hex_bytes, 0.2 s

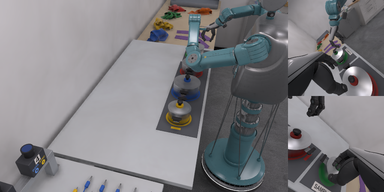R 471 773 1726, 0 100 0, -93 0 37, 26, tips 15 26 124, 21 67 125, 4 67 125. L 338 713 1536, 1 100 1, -24 1 -97, 63, tips 15 -8 124, 21 -86 125, 4 -86 125. Base. Camera 1796, 0 60 80, 100 0 0

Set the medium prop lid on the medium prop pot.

800800800800800800BA48008008008008008008008008007D78F968C8097FC7D4557800800800800800800800800800800800800
